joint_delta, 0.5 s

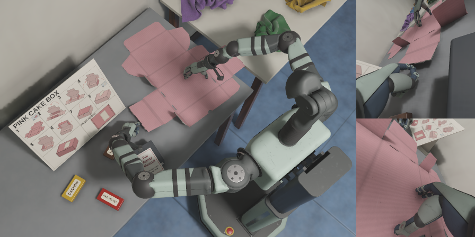R joints 88 29 67 82 28 0 -88, 568 -58 13, 3 2 -100, 61 79 3, 81, tips 13 -11 102, 18 89 104, 4 90 105, -11 90 102. L joints 94 62 55 79 23 -29 -103, 513 342 3, -7 -13 -99, -70 71 -4, 0, tips 28 -65 79, 24 -92 102, 4 -34 54, -9 -31 49. Torso joints 695. Base. Camera -32 560 1585, 28 -25 -93, -62 -79 2

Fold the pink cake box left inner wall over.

R482497494490490500494493t503506502i500500500m500490502 L523512535542554528506500t500500500i500500500m500500500r500500500 T499 B500500500
